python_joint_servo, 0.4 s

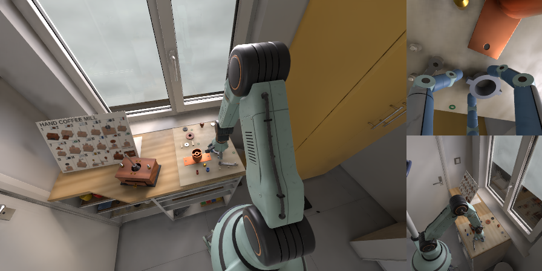R joints 17 35 124 5 10 0, 398 -132 30, 10 -4 -99, 92 -37 11, 53, tips 0 -31 146, 34 14 147, -33 13 146. Torso joints 315. Base. Camera 36 173 733, 57 -31 -76, -48 -88 0
arm.servo_j([0.305, 0.604, 2.167, 0.082, 0.182, -0.004])
arm.gripper.move(0.053)
arm.move_thumb(0.000, -0.031, 0.146)
arm.move_index(0.034, 0.014, 0.147)
arm.move_middle(-0.033, 0.013, 0.146)
torso.move(0.315)
base.move(0.000, 0.000, 0.000)

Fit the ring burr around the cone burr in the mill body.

arm.servo_j([0.305, 0.605, 2.165, 0.082, 0.183, -0.004])
arm.gripper.move(0.042)
arm.move_thumb(0.000, -0.034, 0.147)
arm.move_index(0.026, 0.020, 0.146)
arm.move_middle(-0.028, 0.019, 0.147)
